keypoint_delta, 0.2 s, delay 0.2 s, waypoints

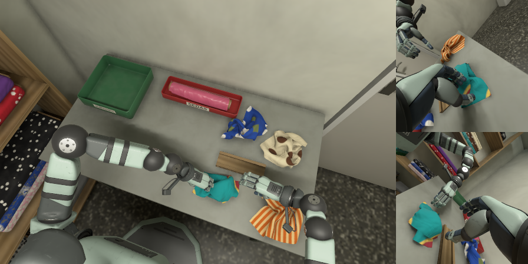R 170 809 156, -43 87 24, -75 -50 43, 60, tips 12 3 105, 18 76 105, 4 75 105, -10 76 102. L 0 897 178, 1 100 1, -97 0 26, 34, tips 13 -16 104, 18 -62 105, 3 -63 106, -11 -63 102. Base. Camera 957, -1 91 41, 100 1 0

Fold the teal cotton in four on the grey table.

R499500500498497501504502497t500500500i500499500m500499500r500499500 L498502504494500488506500512t500500500i500499500m500499500r500500500 B500500500
